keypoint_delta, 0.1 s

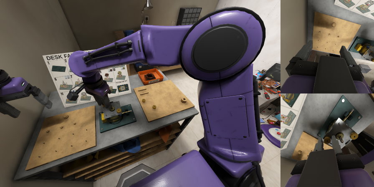R -179 365 285, 0 100 0, 91 0 -41, 31. L -415 299 209, 0 100 0, 92 0 39, 94. Base. Head -23 46. Camera 477, 0 72 70, 100 0 0

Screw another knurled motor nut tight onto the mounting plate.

R500500501497500465502500535 L500500500 B500500500
